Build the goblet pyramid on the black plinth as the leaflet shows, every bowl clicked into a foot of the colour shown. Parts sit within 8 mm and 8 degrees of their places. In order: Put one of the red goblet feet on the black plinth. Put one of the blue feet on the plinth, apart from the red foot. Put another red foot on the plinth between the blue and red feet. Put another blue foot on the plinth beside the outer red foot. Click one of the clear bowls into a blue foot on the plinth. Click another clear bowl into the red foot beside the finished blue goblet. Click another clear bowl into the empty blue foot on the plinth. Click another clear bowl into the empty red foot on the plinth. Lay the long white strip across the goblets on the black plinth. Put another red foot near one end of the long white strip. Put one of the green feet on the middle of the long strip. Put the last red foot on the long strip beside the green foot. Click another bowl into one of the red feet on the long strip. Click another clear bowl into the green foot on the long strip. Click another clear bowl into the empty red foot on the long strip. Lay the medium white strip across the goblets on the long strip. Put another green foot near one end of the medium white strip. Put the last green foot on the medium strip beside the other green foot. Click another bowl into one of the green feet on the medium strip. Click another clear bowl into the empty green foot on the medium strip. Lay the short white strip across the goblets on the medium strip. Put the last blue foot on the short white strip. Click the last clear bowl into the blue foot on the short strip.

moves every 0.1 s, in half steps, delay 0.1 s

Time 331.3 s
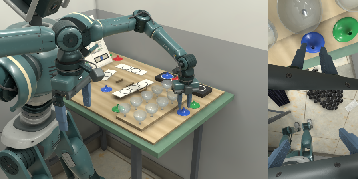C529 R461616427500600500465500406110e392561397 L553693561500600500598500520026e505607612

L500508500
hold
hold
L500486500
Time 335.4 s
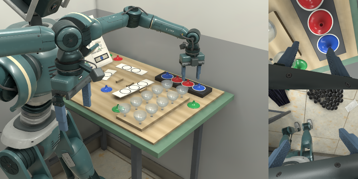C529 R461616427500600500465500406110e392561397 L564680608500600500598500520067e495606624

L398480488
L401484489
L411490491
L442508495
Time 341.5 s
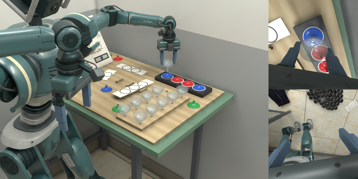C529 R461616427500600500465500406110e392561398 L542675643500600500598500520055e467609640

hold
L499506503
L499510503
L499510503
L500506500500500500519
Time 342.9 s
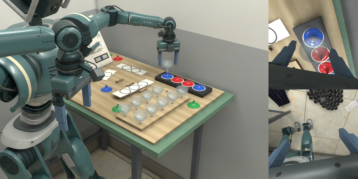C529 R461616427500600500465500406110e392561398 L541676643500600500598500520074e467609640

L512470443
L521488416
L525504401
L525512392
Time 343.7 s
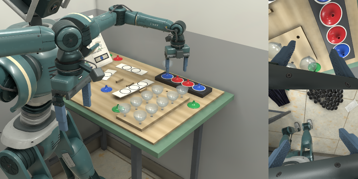C529 R461616427500600500465500406110e392561398 L549673609500600500598500520077e479607635

L523516406
L513526440
L505530475
L503522496
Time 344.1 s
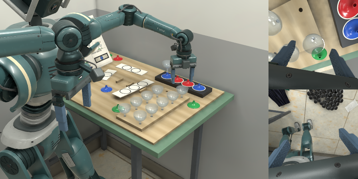C529 R461616426500600500465500406110e392561397 L554677590499600500598500520077e490605628

L500508500
L500500500
hold
L500502500
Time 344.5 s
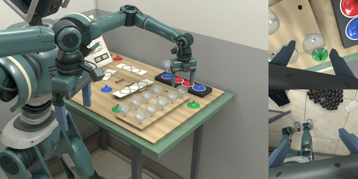C529 R461616427500600500465500406110e392561397 L554680590500600500598500520077e491605627

L502514499
L502526499
L502530499
L500528500500500500467
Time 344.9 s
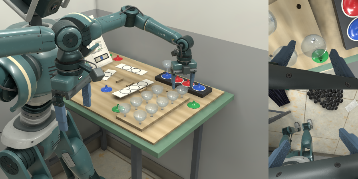C529 R461616427500600500465500406110e392561397 L554683590500600500598500520077e492606626

L500518500
L500508500
hold
hold
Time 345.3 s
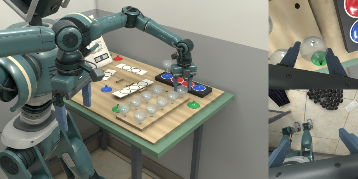C529 R461616427500600500465500406110e392561397 L554686590500600500598500520055e493607626

hold
L500488500
L500472504
L500456522
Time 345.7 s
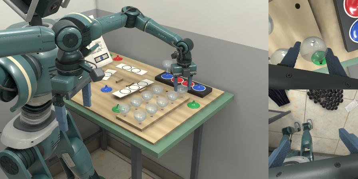C529 R461616427500600500465500406110e392561397 L554685590500600500598500520055e492607626

L498448546
L496454569
L498464586
L498470595
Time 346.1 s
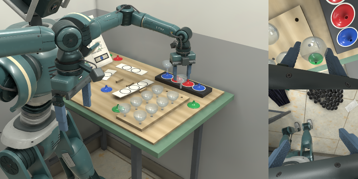C529 R461616427500600500465500406110e392561397 L554675601500600500598500520055e487606630

L499470597
L496470596
L496472591
L499486579
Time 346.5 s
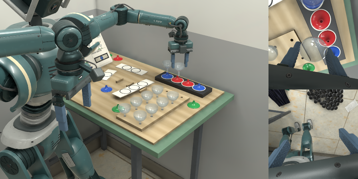C529 R461616427500600500465500406110e392561397 L553668622500600500598500520055e480606634

L501502560
L499518534
L499524512
L500516500
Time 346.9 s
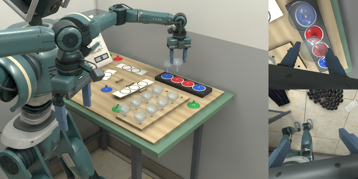C529 R461616427500600500465500406110e392561397 L553669632499600500598501520055e478607635

hold
L500500500
L500500500
L500502500
L504508498
L505516497
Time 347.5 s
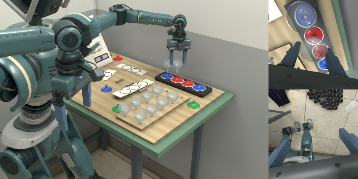C529 R461616427500600500465500406110e392561397 L553671632500600500598500520055e478607635

L504518498
L502514499
L500510500
L499508498
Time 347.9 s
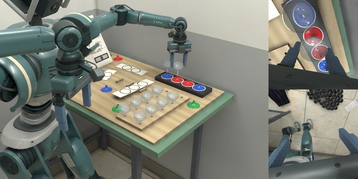C529 R461616427500600500465500406110e392561397 L554674632500600500598500520055e479607635

L499508498
L500506500
hold
hold
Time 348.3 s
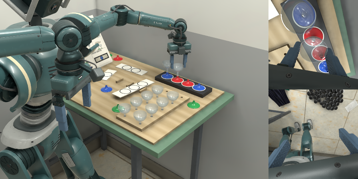C529 R461616427500600500465500406110e392561397 L554676632500600500598500520055e480607635

hold
L500506500
L498514501
L498522501
L496528502
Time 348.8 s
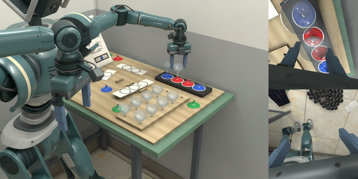C529 R461616426500600500465500406110e392561397 L554676632500600500598500520055e480607634

L496528502
L497526504
L499518503
L499508503
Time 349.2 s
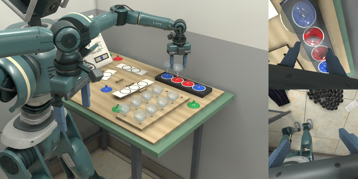C529 R461616426500600500465500406110e392561397 L553676632501600500598500520055e480607635

L499500503
L501492502
hold
L500494500
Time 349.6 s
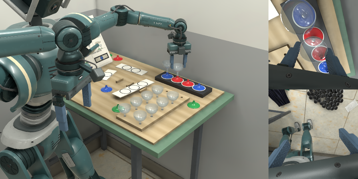C529 R461616427500600500465500406110e392561397 L554675632500600500598500520055e479607635

L500498500
hold
hold
L499504498
L499508498
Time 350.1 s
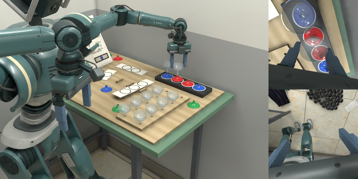C529 R461616427500600500465500406110e392561397 L554675632500600500598500520055e479607635

L500508500
L500506500500500500519
hold
L500504500
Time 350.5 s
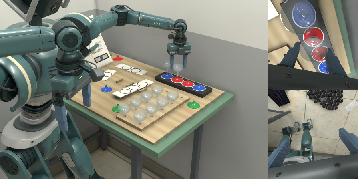C529 R461616427500600500465500406110e392561397 L553676632500600500598500520055e480607635

hold
hold
hold
L500484500
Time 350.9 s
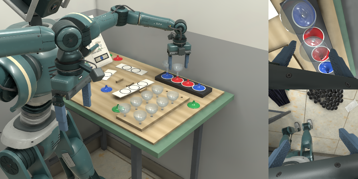C529 R461616427500600500465500406110e392561397 L554677632500600500598500520074e480607635

L496468497
L484460477499500498503
L466462454
L451476433
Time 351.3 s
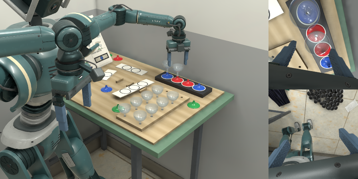C529 R461616427500600500465500406110e392561397 L551670628500600500598500520077e477607636

L441492417
L436502411
L436504411
L436504411
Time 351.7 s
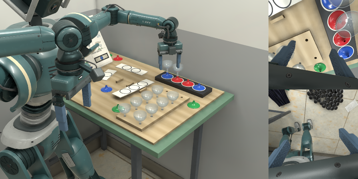C529 R461616427500600500465500406110e392561397 L539668611501600500598499520077e469608639

L437508413
L447528424
L457550441
L474554466
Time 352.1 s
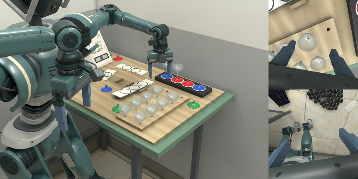C529 R461616427500600500465500406110e392561397 L526672594501600500598499520077e467608640

L492542488
L499524498
L500508500500500500500
hold
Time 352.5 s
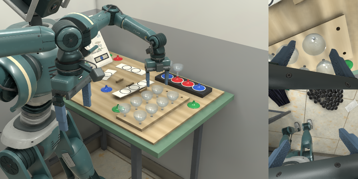C529 R461616427500600500465500406110e392561397 L524680591500600500598500520077e468608640

hold
L504514498
L506526499
L503532501
L500528500500500500467
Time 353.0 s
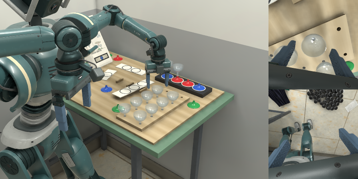C529 R461616427500600500465500406110e392561397 L525682591500600500598500520077e470608639

L500518500
hold
L502502499
hold
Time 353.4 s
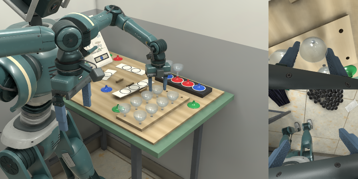C529 R461616427500600500465500406110e392561397 L525686591500600500598500520056e471608639

hold
hold
L500486500
L503472501
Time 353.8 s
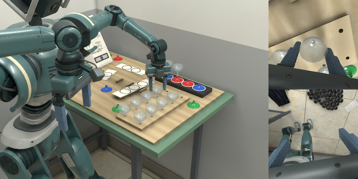C529 R461616427500600500465500406110e392561397 L525686591500600500598500520055e471608638

L522456509
L546450517
L570460524
L586472529
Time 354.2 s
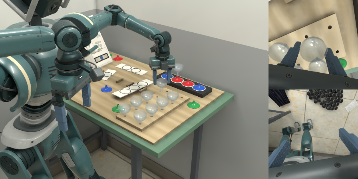C529 R461616427500600500465500406110e392561397 L532677593500600500598500520055e471608638

L595476533
Re500500500 L595476533e556490470
L593476534e558486464
L595474533
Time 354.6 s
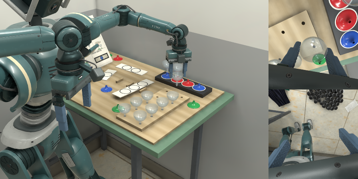C529 R461616427500600500465500406110e392561397 L552672600499600500598501520055e482607633

L593476534
L592480533
L579492528
L560508522
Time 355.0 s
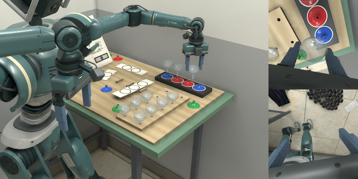C529 R461616427500600500465500406110e392561397 L571667607500600499598501520055e496605623

L534520514
L512524505
L501518502
hold
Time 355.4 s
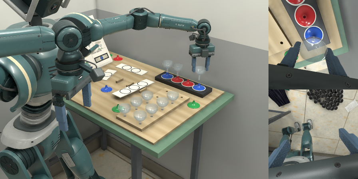C529 R461616427500600500465500406110e392561397 L577671610500600500598500520055e503606615

hold
hold
L502508499
L504516498
L504518498
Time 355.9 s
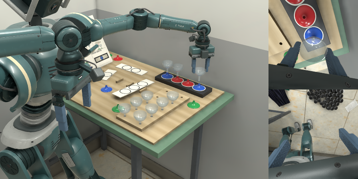C529 R461616427500600500465500406110e392561397 L577672610500600500598500520055e503607615

L504514498
L502510499
L500508500
L500508500
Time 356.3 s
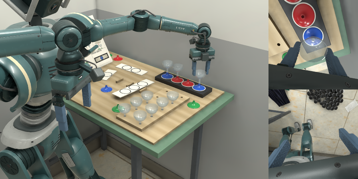C529 R461616427500600500465500406110e392561397 L578675609500600500598500520055e504608614

L500506500
hold
hold
L500508500
L498514501
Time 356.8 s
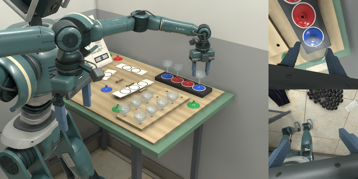C529 R461616427500600500465500406110e392561397 L578676609500600500598500520055e504608614

L498522501
L498530501
L498530501
hold
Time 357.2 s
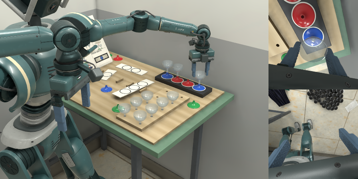C529 R461616426500600500465500406110e392561397 L578677609501600500598499520055e504609614

L499520503
L499510503
L499500503
L498494501
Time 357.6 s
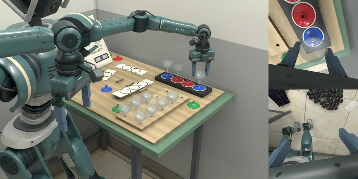C529 R461616427500600500465500406110e392561397 L578677609500600500598500520055e504609614

L500492500
hold
hold
L500500500
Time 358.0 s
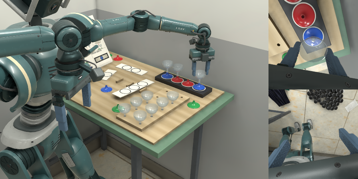C529 R461616427500600500465500406110e392561397 L578676609500600500598500520055e504608614

hold
L499504503
L499510503
L501510502
L500506500500500500519
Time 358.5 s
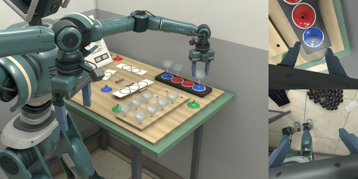C529 R461616427500600500465500406110e392561397 L578677610500600500598500520055e504609614

hold
hold
L500502500
hold
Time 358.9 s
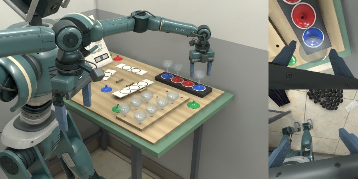C529 R461616427500600500465500406110e392561397 L578677610500600500598500520074e504609614

hold
hold
L500484500
L496468497500500500503
L480458481
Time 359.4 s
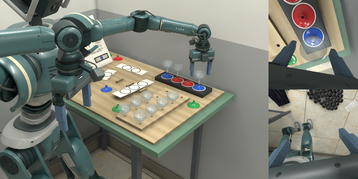C529 R461616427500600500465500406110e392561397 L578675610500600500598500520074e504609614

L458460460
L437476444e459482543
L424492433
L420500428
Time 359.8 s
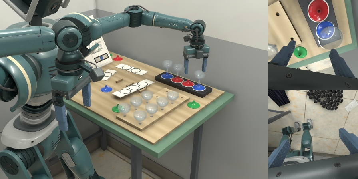C529 R461616427500600500465500406110e392561397 L568669600500600500598499520077e497605621

L419502426
L419502426
L422506427
L431528438
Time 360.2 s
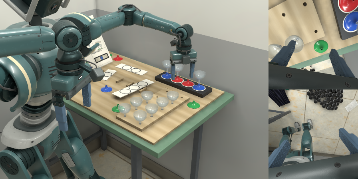C529 R461616427500600500465500406110e392561397 L551669585501600500598499520077e490605628

L446550449
L468552471
L488540490
L499524498
